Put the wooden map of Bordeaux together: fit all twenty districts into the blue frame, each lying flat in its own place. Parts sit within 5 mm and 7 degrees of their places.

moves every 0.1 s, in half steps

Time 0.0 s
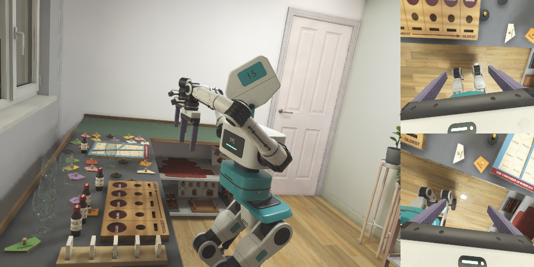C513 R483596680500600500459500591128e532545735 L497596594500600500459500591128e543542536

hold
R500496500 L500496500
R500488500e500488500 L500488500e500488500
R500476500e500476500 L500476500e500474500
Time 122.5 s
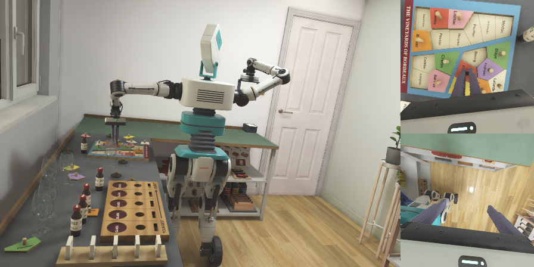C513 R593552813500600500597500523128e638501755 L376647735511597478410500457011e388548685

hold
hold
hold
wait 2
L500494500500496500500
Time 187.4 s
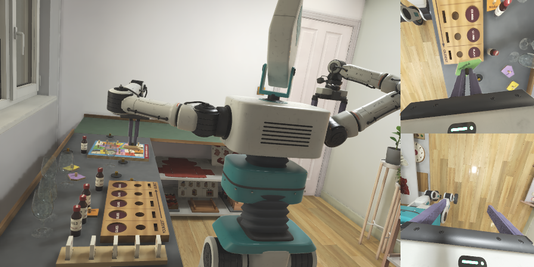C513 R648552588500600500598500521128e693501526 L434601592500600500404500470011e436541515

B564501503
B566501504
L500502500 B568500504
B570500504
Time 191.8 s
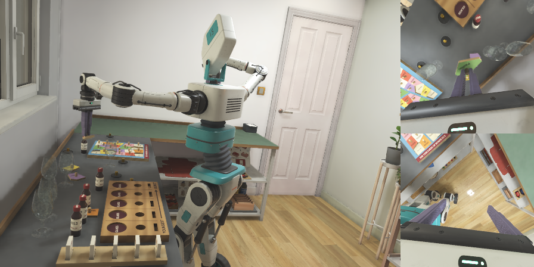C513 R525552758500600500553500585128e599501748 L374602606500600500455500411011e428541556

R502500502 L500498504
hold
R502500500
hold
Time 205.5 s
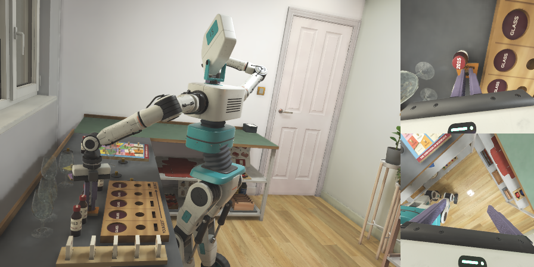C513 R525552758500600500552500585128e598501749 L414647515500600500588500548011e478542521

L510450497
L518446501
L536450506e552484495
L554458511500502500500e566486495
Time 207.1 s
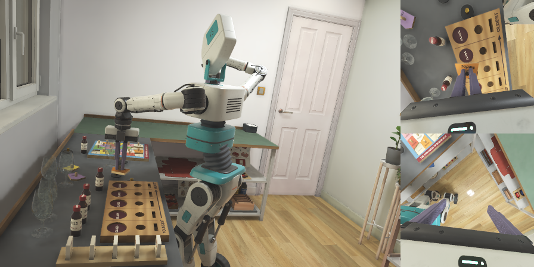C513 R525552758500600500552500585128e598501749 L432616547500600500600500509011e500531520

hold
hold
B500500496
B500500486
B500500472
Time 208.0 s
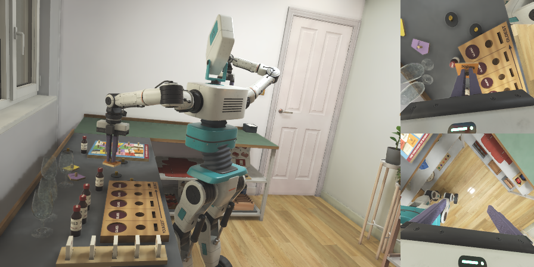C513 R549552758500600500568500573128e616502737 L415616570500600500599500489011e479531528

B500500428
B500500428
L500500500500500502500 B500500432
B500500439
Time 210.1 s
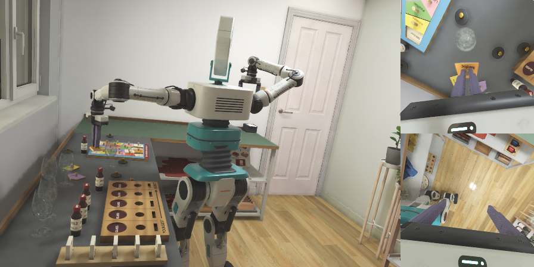C513 R585552748500600500588500548128e644502704 L376624635501600500580499440011e417540575

L434524583500520502500
L449524590502520502500
L463524598502520504500
L475524603500520504500
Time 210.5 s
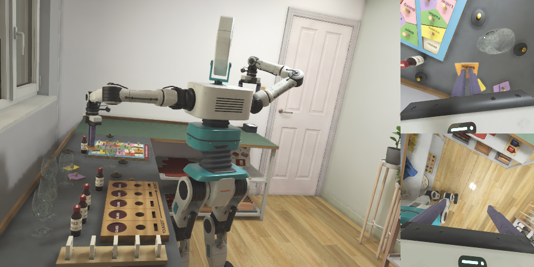C513 R585552748500600500588500548128e644502704 L364629654500600500570500428011e406547594

L483522607500520502500
L485524607500520502500e477522601
L485524607502520502500e485522603
L483524599502520502500e493524602
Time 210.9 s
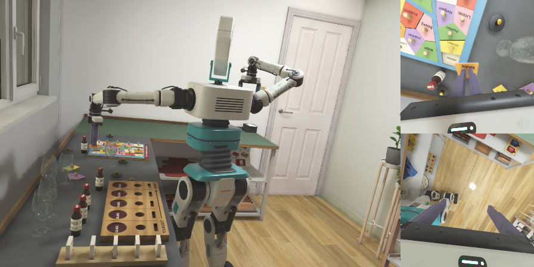C513 R585552748500600500588500548128e644501704 L360634678500600500558500419011e401553616

L488532583500520502500
L491534558502518502500
L494534530502516502500
L495524512500510500500
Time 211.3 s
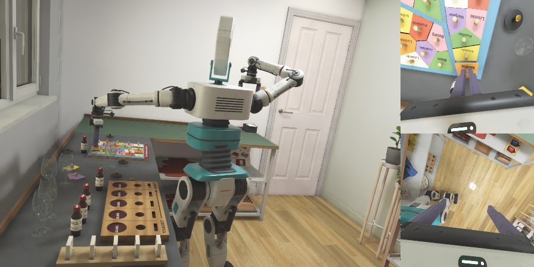C513 R585552748500600500588500548128e644501704 L358641691499600500546500411011e401558631

L500514504500504500500
L502506500
hold
hold
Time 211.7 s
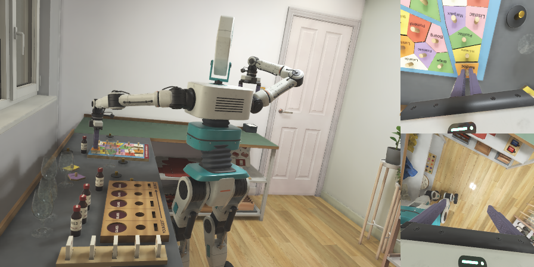C513 R585552748500600500588500548128e644501704 L358643692499600500545500410011e401558632

hold
hold
L498500502503502510500
L498502504507502518500
L500508500505502514500
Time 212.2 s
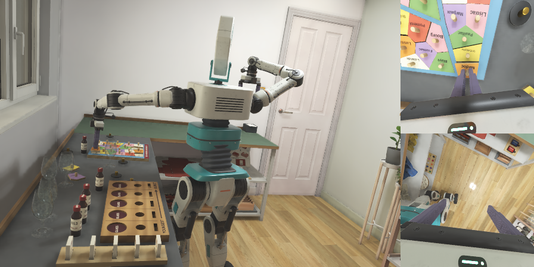C513 R585552748500600500588500548128e644501704 L358643692492600502544506410011e401558628

L502514500
L506512498
L508504498500500498500
L504500496498500494500
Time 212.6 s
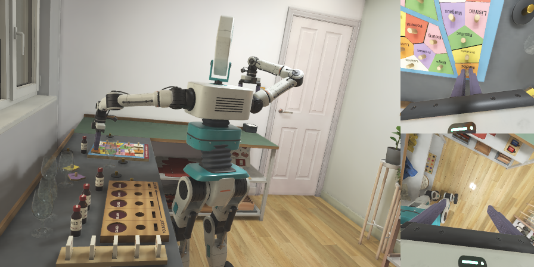C513 R585552748500600500588500548128e644501704 L359646692490599503543507410011e401558626

L500504498497500490500
L498508500495500488500
L498510500495500488500
L498510500
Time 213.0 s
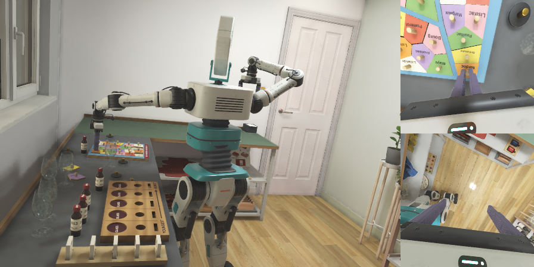C513 R585552748500600500588500548128e644501704 L359646692498600501543502410011e402560633

L498508500
L498504500500500500500
L500500500
hold
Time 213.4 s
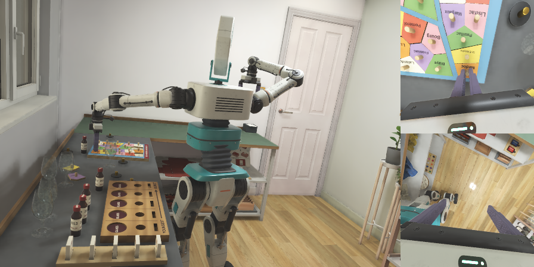C513 R585552748500600500588500548128e644501704 L359648692500600500543500410011e402560634

hold
L500500500500500500520
hold
hold
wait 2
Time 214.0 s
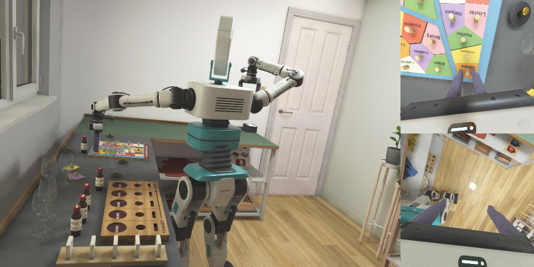C513 R585552748500600500588500548128e644501704 L359648692500600500543500410031e402560634

hold
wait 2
L500496500
L500492500
L498480496
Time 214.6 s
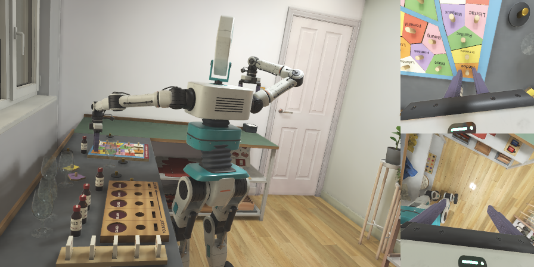C513 R585552748500600500588500548128e644501704 L359647692500600500543500410031e402560634

L499470488500502500500
L498464468500504500500
L495464446500504500500
L490470421500504500500
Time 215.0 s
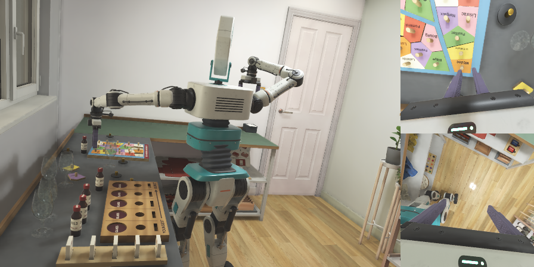C513 R585552748500600500588500548128e644501704 L358640685500600500541500409031e401556625

L489478403
L489486393500504498500
L490490391
L490496389500504500500
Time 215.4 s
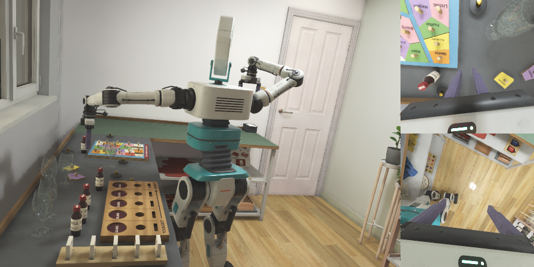C513 R585552748500600500588500548128e644501704 L356636663500600500539500408031e402552606

L490502391500504500500
L490508389498504498500
L490514391498504498500
L489518399500504500500
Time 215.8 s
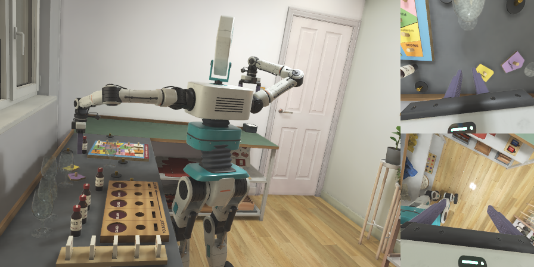C513 R585552748500600500588500548128e644501704 L353638639500600500536500407031e407547591

L491522411
L493522438500502500500
L496522462498502500500
L497516482
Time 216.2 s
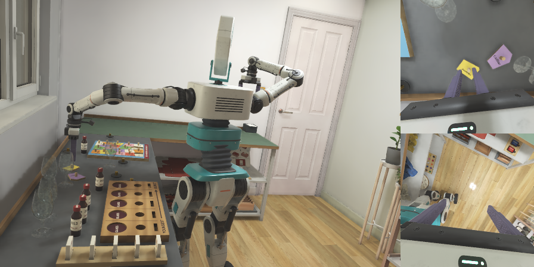C513 R585552748500600500588500548128e644501704 L352642624500600500534500406031e409544586

L500510494
L500504500500502500500
hold
L500500500
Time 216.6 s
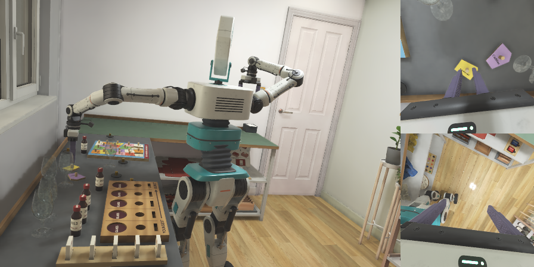C513 R585552748500600500588500548128e644501704 L352644623500600500533500406031e409544587

hold
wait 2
L498510500
L496520500
L498528500
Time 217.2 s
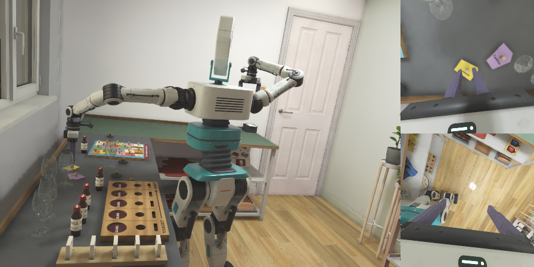C513 R585552748500600500588500548128e644501704 L351646623500600500533500406031e409545588

L500528500
L500524500
L500516500
hold
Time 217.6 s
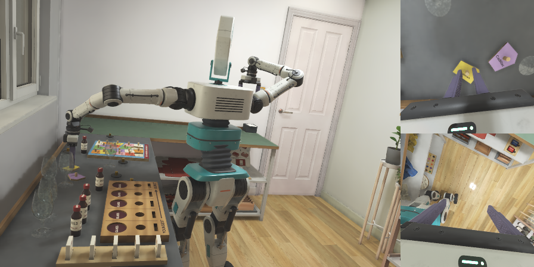C513 R585552748500600500588500548128e644501704 L351651623500600500533500406031e408547590

hold
L500500500500500500469
hold
hold
hold
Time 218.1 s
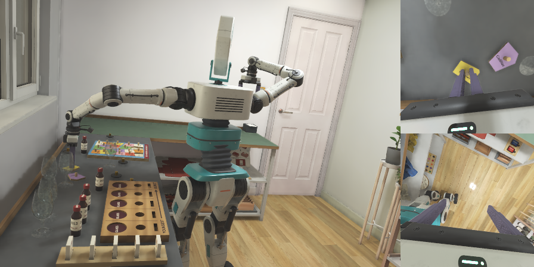C513 R585552748500600500588500548128e644501704 L351651623500600500533500406012e408547590

hold
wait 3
L500494500500502500500
L500486500500506500500
L498470500500516500500
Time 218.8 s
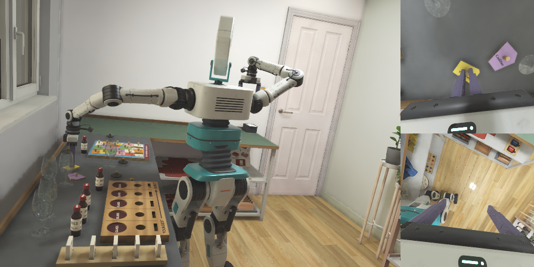C513 R585552748500600500588500548128e644501704 L351650623500600500531500405011e408546589

L500456502500526500500
L506448508500534500500
L509452518500538500500
L518466537500538500500
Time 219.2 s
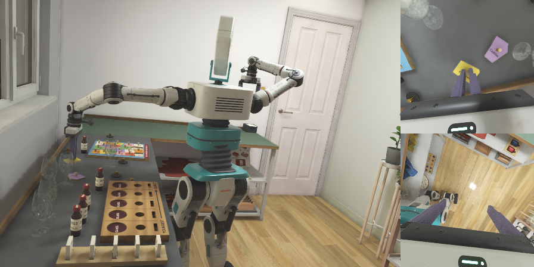C513 R585552748500600500588500548128e644501704 L352639626499600500508500400011e410543586

L523480551500538500500
L529490560500538500500
L531494564500538498500
L531494566500540498500
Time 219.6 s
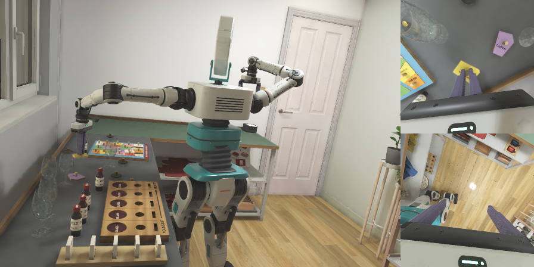C513 R585552748500600500588500548128e644501704 L358636638500600500479500402011e409544588

L531494566500540500500
L531494566500538500500
L531494566500538500500
L531494566502538500500
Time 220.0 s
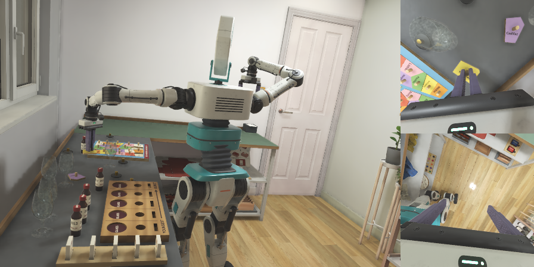C513 R585552748500600500588500548128e644501704 L365635652500600500450500413011e406547593

L531494564500538500500
L531492566500538500500e486510535
L531494566500538500500e486508539
L533496562500538500500e488506537
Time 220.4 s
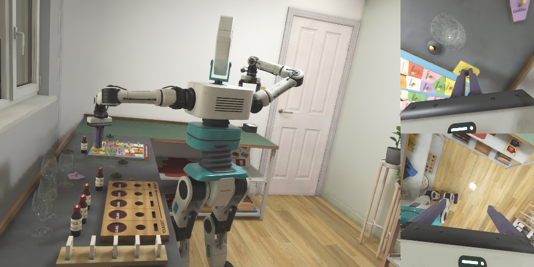C513 R585552748500600500588500548128e644501704 L371633667499600500428499431011e403550601

L539496558500538500500
L545498552500538500500
L554504547500540498500
L558506541500540498500
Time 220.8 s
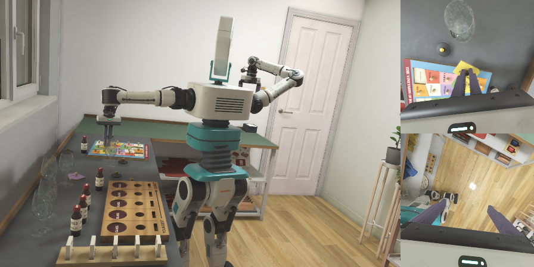C513 R585552748500600500588500548128e644502704 L381633678499600500410499456011e402551608

L560506539502538500500
L560506539502538500500
L558508539500538500500
L560508541500538498500
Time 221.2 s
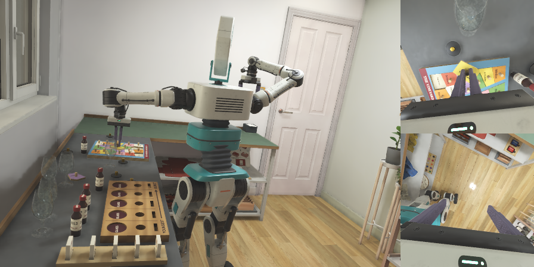C513 R585552748500600500588500548128e644502704 L394635687499600501401499484011e401553613

L560506541500538500500
L560506539500538500500
L560506539500538500500
L558506539500538500500
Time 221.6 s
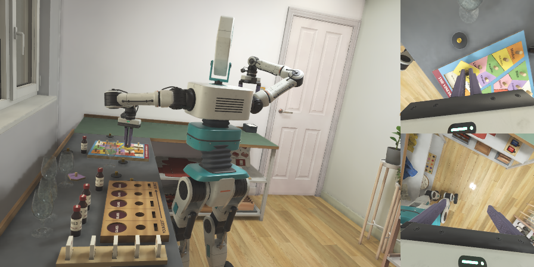C513 R585552748500600500588500548128e644502704 L407636696499600501401499513011e401556622

L558506539500540500500
L556510537500540500500
L548516533500538500500
L533524522500534498500
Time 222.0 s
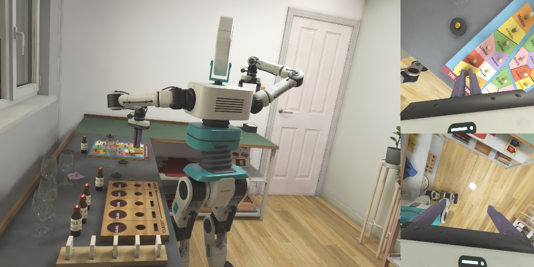C513 R585552748500600500588500548128e644502704 L419639704499600500409499542011e401559632

L517530513502528498500
L506524504502520500500
L502514500500510500500
L500506500500504500500
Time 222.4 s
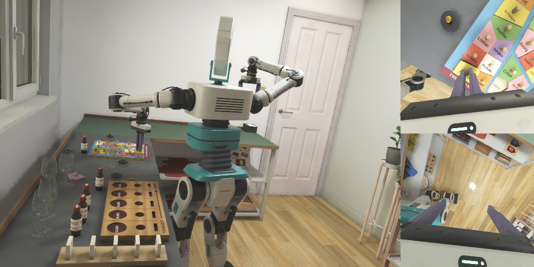C513 R585552748500600500588500548128e644502704 L422644706500600501417499555011e402561634

hold
L500500500
hold
hold
L500500496492500492500
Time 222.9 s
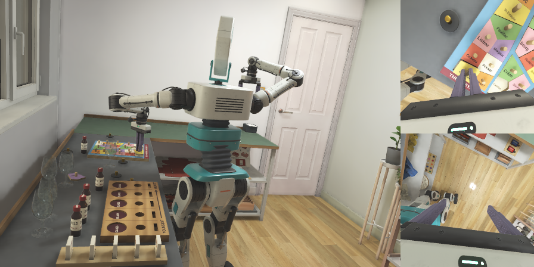C513 R585552748500600500588500548128e644502704 L422644706500600501417499556011e402561634

L502500494487500481500e501494516
L502504496491502486500
L500510500
L498510500500500500500
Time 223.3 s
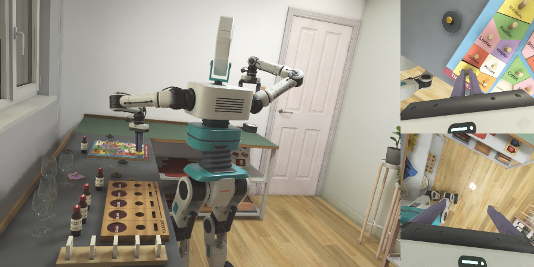C513 R585552748500600500588500548128e644502704 L422645705509599495418510556011e403561637

L496504502
L496502502502500506500
L500504500505500510500
L502506498507500512500
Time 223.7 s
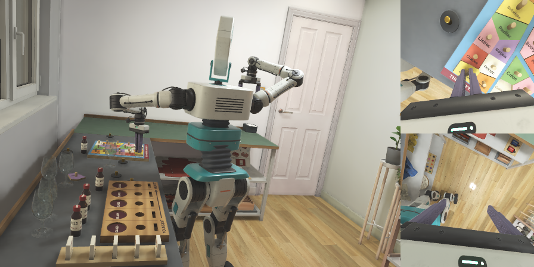C513 R585552748500600500588500548128e644502704 L421646705505600497418506556011e402561636

L502510498507500510500
L502510500504500506500
L500506500
L500502500
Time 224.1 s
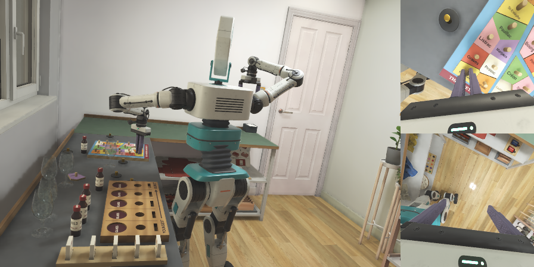C513 R585552748500600500588500548128e644502704 L422648705500600500417500556011e402562635

hold
hold
hold
L500502500500500500520
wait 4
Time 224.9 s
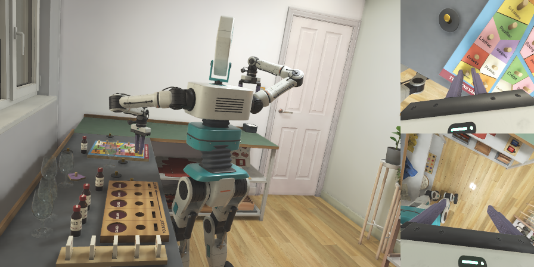C513 R585552748500600500588500548128e644502704 L422648705500600500417500556031e402562635

L500500500
hold
hold
L500494500
L500488500500500502500
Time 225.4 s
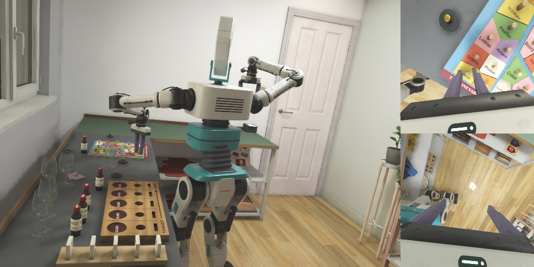C513 R585552748500600500588500548128e644502704 L422647705500600500417500556031e402562635

L494472498498498502500
L486462491496498502500
L465464476496498502500
L442474459496498502500
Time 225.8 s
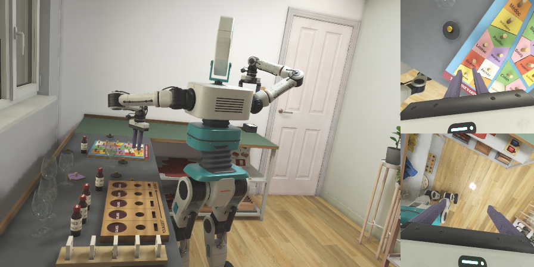C513 R585552748500600500588500548128e644502704 L416640701498600497417500555031e401559632

L425484446496496502500
L415488440496496504500
L409490437496498504500
L409492437496498502500
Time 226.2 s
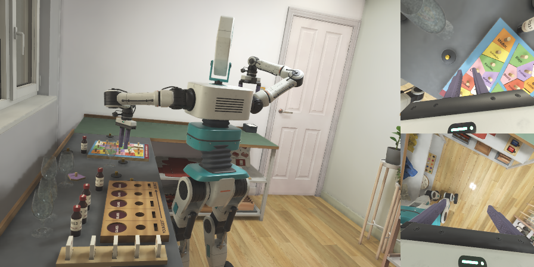C513 R585552748500600500588500548128e644502704 L398637688496600495415500553031e400555620

L409494437496496502500
L409494437494496504500
L409492437
L411492437496498504500
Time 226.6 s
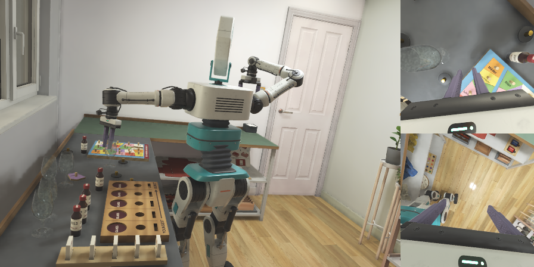C513 R585552748500600500588500548128e644502704 L378636674495599491414500551031e401552610

L421494432496496504500
L438496423494496504500
L461500410496496504500
L483504401496496504500
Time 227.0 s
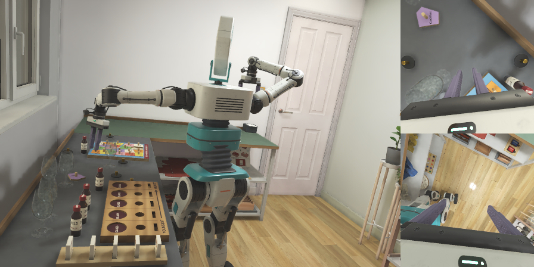C513 R585552748500600500588500548128e644502704 L366635656493599488413500549031e403550601

L497508394494498504500
L502508392496498502500
L504508390496496502500
L504508390496496502500
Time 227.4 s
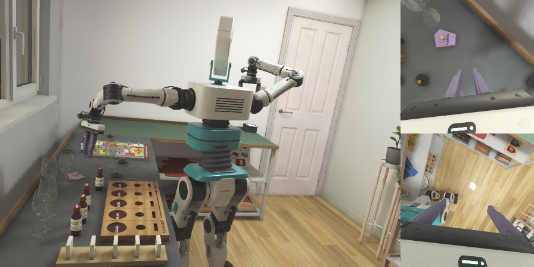C513 R585552748500600500588500548128e644502704 L367637632491598484412499547031e410544586

L504508390494498502500e539474438
L504508390494498502500e541478444
L502508392496496502500e541478450
L501510396496496502500e536478460
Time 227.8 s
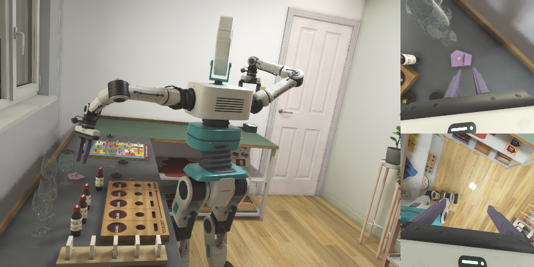C513 R585552748500600500588500548128e644501704 L367639608490598481411499545031e419539573

L502514418496496502500e525484473
L501518442496498502500
L500516468
L501512488498500500500
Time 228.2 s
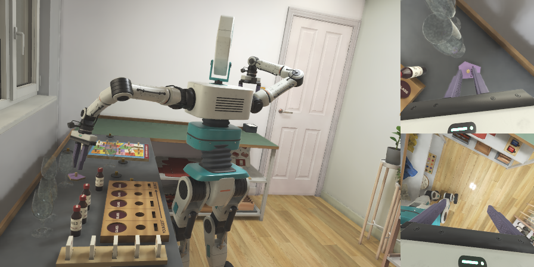C513 R585552748500600500588500548128e644501704 L368642597489597479410500544031e422536569

hold
hold
hold
L498510500
